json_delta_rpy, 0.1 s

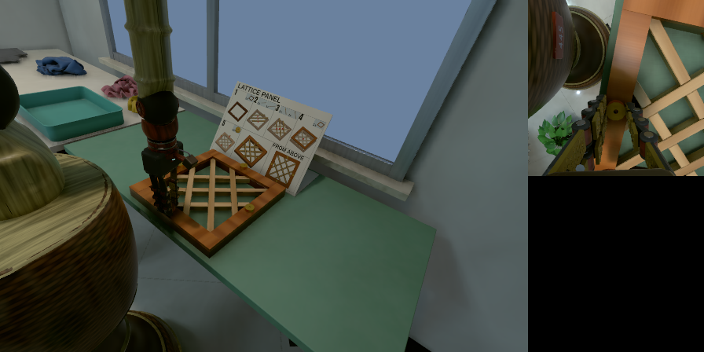R 293 -93 65, 0 0 -100, 99 14 0, 26. Base. Camera -67 -546 567, 73 37 -57, 52 -85 12

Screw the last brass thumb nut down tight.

{"arm": {"rotation": {"roll": 0.0, "pitch": 0.0, "yaw": -13.1}, "grip": 0.13}}
